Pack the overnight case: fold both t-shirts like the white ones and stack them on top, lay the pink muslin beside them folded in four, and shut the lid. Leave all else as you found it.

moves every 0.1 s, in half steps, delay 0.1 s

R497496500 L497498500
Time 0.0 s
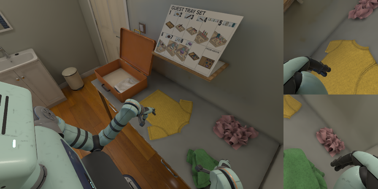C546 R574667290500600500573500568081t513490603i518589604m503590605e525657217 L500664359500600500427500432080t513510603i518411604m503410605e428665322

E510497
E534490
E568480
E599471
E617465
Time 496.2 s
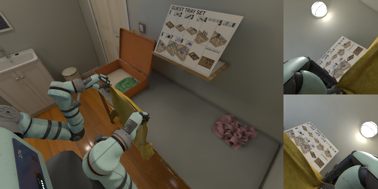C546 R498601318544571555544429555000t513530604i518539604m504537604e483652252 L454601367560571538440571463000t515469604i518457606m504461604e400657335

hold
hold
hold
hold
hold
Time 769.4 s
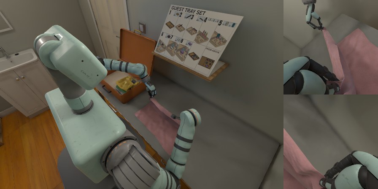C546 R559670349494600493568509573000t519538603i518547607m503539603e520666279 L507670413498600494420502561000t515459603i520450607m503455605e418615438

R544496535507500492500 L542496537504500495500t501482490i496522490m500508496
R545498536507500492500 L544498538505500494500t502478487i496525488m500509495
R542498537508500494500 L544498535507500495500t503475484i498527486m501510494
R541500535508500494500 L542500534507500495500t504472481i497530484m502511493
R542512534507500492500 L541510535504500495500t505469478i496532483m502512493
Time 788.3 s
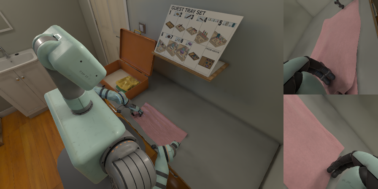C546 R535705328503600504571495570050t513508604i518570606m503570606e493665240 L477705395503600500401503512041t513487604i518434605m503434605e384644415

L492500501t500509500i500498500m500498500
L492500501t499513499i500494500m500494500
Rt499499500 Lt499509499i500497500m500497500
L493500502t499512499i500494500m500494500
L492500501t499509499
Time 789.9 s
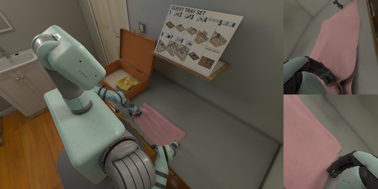C546 R535705328503600504571495570050t513508604i518570606m503570606e493665240 L474705395503600500401503512044t513489605i518435605m503431605e381642415

R501498498t499498501i500501500m500502500 L501498498i500501500
R501484498500496500500 L501484498500502500500t500501500i500498500m500500501
R500470500499490502500t499497500i500502500 L503470500500506500500t500506500i500491500m500494500
R499462502499484502500t500499500 L504464498500508500500t500510500i500488500m500490500
R497462500499478502500t501499500e544488485 L506464500500510500500t500501500i500497500m500499500
R493468505500472500500t501501500i500499500m500499500 L511468502500512500500t500504500i500496500m500497500
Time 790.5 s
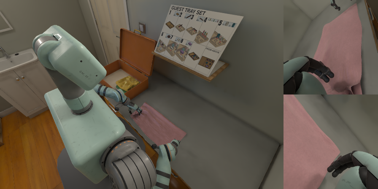C546 R535699328502600503564496577055t512505605i518572606m503572606e496664239 L475699395503600500402503517055t513494605i518427605m503426605e382640418

R487474509500470500500t501510499i500493499m500496499 L519472503500514500500
R483476514500470500500t500502500i500500499m501500500 L526476501500514500500
R479478519500472500500t500507500i500495500m500498500 L530478502500514500500t500501500m500499500
R476482522502472501500t500497500i500503500m500502500 L534480500498514499500
R471484525502470501500m500501500 L538480501498512499500
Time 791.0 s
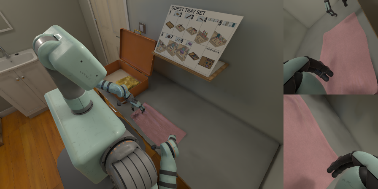C546 R530692332502600503541496591046t513511605i518568605m503570605e508661237 L481693396503600500405503530059t513497605i518425605m503425605e389635425

R469484526499470502500 L540482500500512500500t500495500i500503500m500502500
R468486528499470502500i500501500 L541486498500514500500t500498500i500502500
R466490527502470501500 L544488498500514500500t500493500i500504500m500503500
R468492525502470501500i500499500 L542490497498512499500t500501500i500501500m500501500
R471494525500472500500t500501500m500499500 L538492496500512497500t500501500
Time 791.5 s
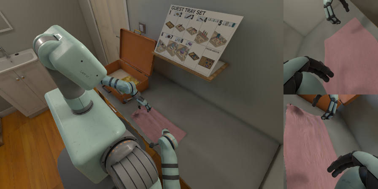C546 R521690340501600503513497599051t513508605i518571605m504571605e517660243 L493689396503600499409503541052t513492605i518428605m503427605e402634429

R471496525500472500500 L536496494501514498500t500502500
R469496524502470501500 L535496493500514500500
R471496525502470501500 L536498492500514500500t500499500i500501500m500501500
R469498526500470500500 L538500490500514500500t500499500
R468500528500470500500 L540498490500514500500
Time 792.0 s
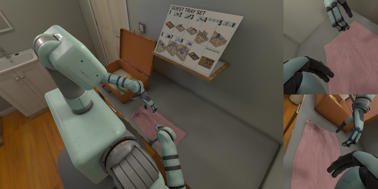C546 R513689347500600503485497599050t513508605i518570605m504571605e525660251 L504689395503600498415503553053t513493605i518428605m503427605e414634430

R468500528502472501500 L540500487501514498500
R467500527500472503500 L541502486501514498500
R465504528500470500500 L541502486500512500500m500501500
R467504529500470500500 L540504484500512500500
R465506531502470501500e508502549 L541506483501514498500t500495500i500503500m500502500
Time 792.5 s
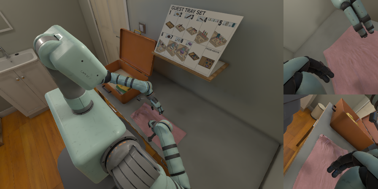C546 R504691356499600503456497590050t513508605i518570605m504571605e532660265 L517691391502600498424503565052t513493605i518428605m503428606e430635428

R467508529502472501500e504504548 L543506481501514498500t500499500i500501500m500501500
R472506523500478500500e503502539 L534504485500510500500t500495500i500503500m500502500
R480502514500484500500 L522504490500506500500t500501500i500499500m500500499
R489500506 L510500495i500499500
L501498496m500499500
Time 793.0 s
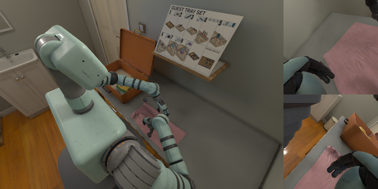C546 R498693362498600503440497580050t513508605i518570605m504571605e532660273 L525693388502600498429503571047t513490605i517430605m503430605e439637424

hold
Lt500501500
hold
R501504498500496500500 L497504500500502500500
R501510498500494500500 L496510502
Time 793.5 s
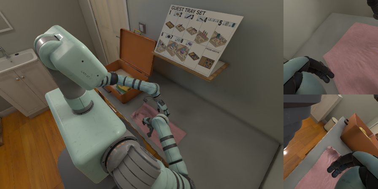C546 R498693362498600503439496579050t513508605i518570605m504571605e532660274 L525693388502600498430503571050t513492605i518429605m503429605e439637424

R501516498500492500500 L496518502
R503522497500490500500 L496522502
R501524496500490500500 L496524502
R500524497500490500500 L497524500
R498524499 L498524499
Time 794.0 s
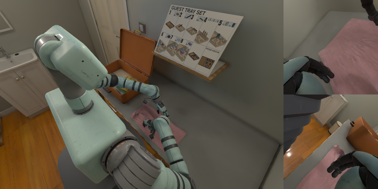C546 R498699361497600502433496575050t513508605i518570605m504571605e533660274 L524699388502600498430503571050t513492605i518429605m503429605e439639422

R498524499 L498524499
R498518499 L498518499
R498512499 L498510499
L498504499
L498500499
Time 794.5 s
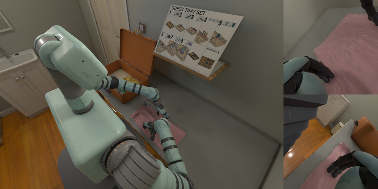C546 R498705361497600502432496573050t513508605i518570605m504571605e531661274 L524704388502600498430503571050t513492605i518429605m503429605e439642420

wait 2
R500502500 L498502499
R500504500t500499500
hold
L499502502498500499500
Lt501500500
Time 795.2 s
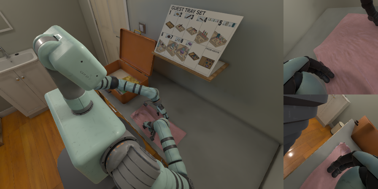C546 R498705361498600502432497573050t513508605i518570605m504571605e531661274 L524705388502600498430503571050t512492605i518429605m503429605e440642419

hold
hold
R501506498500500500500 L498506499502500501500
R501508498500500497500 L498508499505498504500
Rt500500499
Rt500502500i500497500m500497500 Lt500497500i500503500m500503500
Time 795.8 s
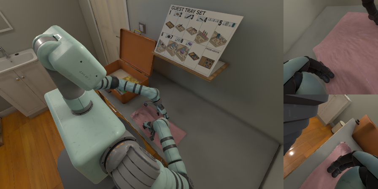C546 R498705361500600501432499573050t513508604i518570605m504571605e531661275 L524705388501600500429501571050t512492604i517429605m503429605e441642419

Rt500508500i500494500 Lt501492500i500505500m500502500
Rt501524496i499484498m500491498 L497508500t502476496i500515498m500508499
Rt503539489i499476494m500486497 Lt503461489i500525495m500513498
Rt504542485i499476492m500485496 Lt504458485i500527493m500515497
Rt503528488i500483494m500487497 Lt503471487i499521493m500515497
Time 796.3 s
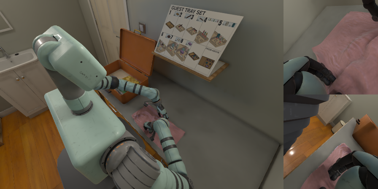C546 R499706361499600501432499573009t514534599i517550602m504560603e531661274 L524705388501600500429501571011t514467600i518447603m503438603e440642419

R498500499t501509497i500491498m500492500 Lt501490497i499510497m500511499
Rt500503500i500494500m500497502 Lt500496500i499507499m500505501
Rt499498502i500497501m500501502 L497502500t500502502i500504500m500501501
Rt499497502i500498501m500501502 Lt500504503i500503500m500501501
Rt499495502i500501501m500503501 Lt499507503i501500500m500499501
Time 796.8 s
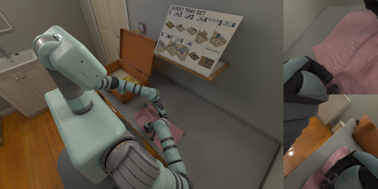C546 R498706361499600502432498573002t514535601i517548603m504551603e531661274 L524705388501600499429501571001t514463600i517450603m503448603e440642419

Rt499490503i500506502m500505502 Lt499512504i501495502m500496502
Rt499487503i501510502m500507502 Lt499515503i501492502m500494502
Rt499487503i501511502m500507502 Lt499513503i500491502m500493502
Rt499487503i501511502m500506502 Lt499513502i500491502m500493502
Rt499488502i501509501m500505501 Lt499512502i500491502m500494502
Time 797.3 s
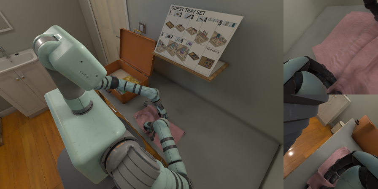C546 R498705361499600502432498573015t513527603i518555604m504556605e531661274 L524705388501600499429501571015t513473603i518446604m503445604e440642419

Rt500487502i500507501m500504501 Lt499512502i500492502m500495502
Rt500495502i500500501m500499501 Lt500503501i500498501m500500501
Rt500499501i500497500m500496500 Lt501494499i500503499m500502499
Ri500495500 Lt502478493i500513496m500507498
Rt501505499i500495499m500497499 Lt504465484i499522491m500512495
